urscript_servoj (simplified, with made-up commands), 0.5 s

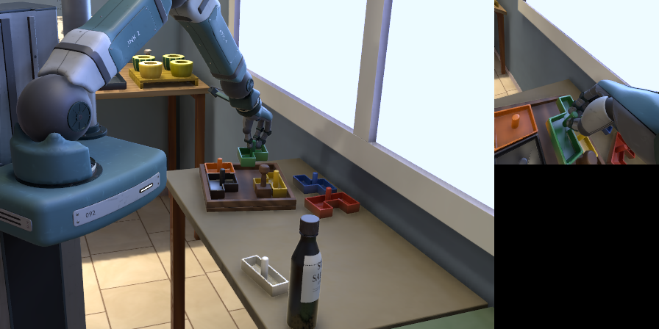R joints -90 51 87 0 20, 30 689 130, -20 11 -97, 26 96 5, 6, tips 15 36 124, 23 58 125, 6 57 125. Torso joints 633. Base. Camera 800 -646 647, -48 81 -35, 85 52 4
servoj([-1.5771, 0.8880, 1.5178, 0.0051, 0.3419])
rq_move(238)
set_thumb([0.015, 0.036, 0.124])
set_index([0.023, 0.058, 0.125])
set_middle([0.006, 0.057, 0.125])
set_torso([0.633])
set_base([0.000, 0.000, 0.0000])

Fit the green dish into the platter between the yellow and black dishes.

servoj([-1.5811, 0.9714, 1.4906, -0.0537, 0.3449])
rq_move(255)
set_thumb([0.015, 0.046, 0.121])
set_index([0.022, 0.052, 0.123])
set_middle([0.006, 0.052, 0.122])
set_base([0.000, 0.000, -0.0004])
